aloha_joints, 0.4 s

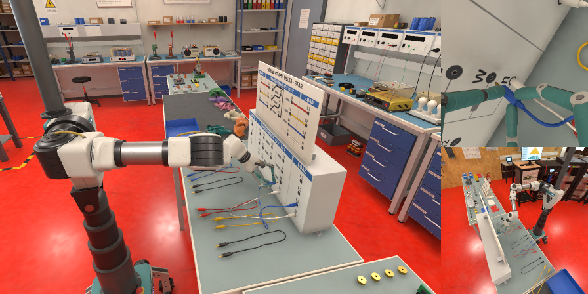R joints 94 19 -124 92 45 -55 -78, 763 -34 908, 63 -3 -78, -78 5 -63, 15, tips 0 -20 200, 10 1 196, -11 2 196. Torso joints 396. Base. Camera 283 -884 1619, 24 85 -48, 96 -28 -1
[1.646, 0.335, -2.169, 1.602, 0.783, -0.966, -1.360, 0.08, 0.000, -0.020, 0.200, 0.010, 0.001, 0.196, -0.011, 0.002, 0.196, 0.396, 0.000, 0.000, 0.000]

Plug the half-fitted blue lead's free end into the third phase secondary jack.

[1.645, 0.326, -2.165, 1.575, 0.802, -0.963, -1.370, 0.06, 0.000, -0.020, 0.200, -0.008, -0.001, 0.189, 0.008, -0.001, 0.190, 0.396, 0.000, 0.000, 0.000]
